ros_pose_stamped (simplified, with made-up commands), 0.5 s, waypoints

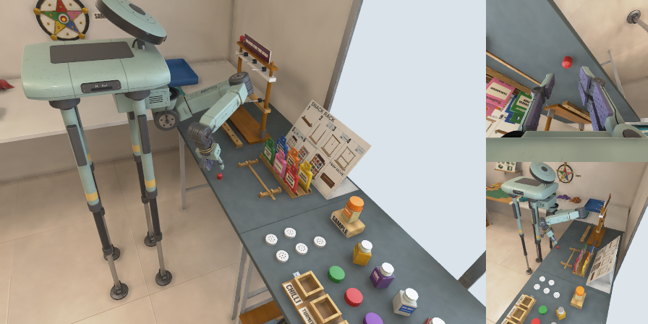R 371 -249 897, 38 21 -90, -72 68 -15, 44. Base. Camera -60 -1222 1772, 39 68 -62, 90 -44 9
pose: {position: {x: 0.3706, y: -0.2492, z: 0.8966}, orientation: {x: -0.400, y: 0.888, z: 0.019, w: 0.225}}
gripper: {position: 0.0439}
base: {forward: 0.0000, left: 0.0000, turn_left: 0.000}

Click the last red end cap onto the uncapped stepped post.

pose: {position: {x: 0.3783, y: -0.2479, z: 0.8709}, orientation: {x: -0.249, y: 0.933, z: 0.068, w: 0.250}}
base: {forward: 0.0001, left: 0.0000, turn_left: 0.000}
